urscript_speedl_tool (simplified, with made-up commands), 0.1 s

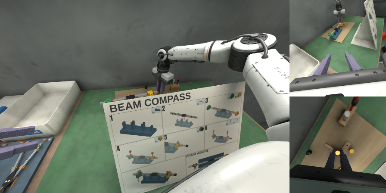R 100 430 510, 0 100 0, 59 0 -81, 19. L -356 302 147, 57 57 58, 71 0 -70, 60. Base. Head -25 42. Camera 463, 0 67 75, 100 0 0

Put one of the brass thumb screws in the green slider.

right: speedl(in_tool([0.000, -0.002, -0.099, 0.00, 0.00, 0.00]), a=5)
right: rq_move(255)
left: speedl(in_tool([0.000, 0.000, 0.000, 0.00, 0.00, 0.00]), a=5)
left: rq_move(136)
set_base([0.000, 0.000, 0.00])
set_head([0.00, 0.00])
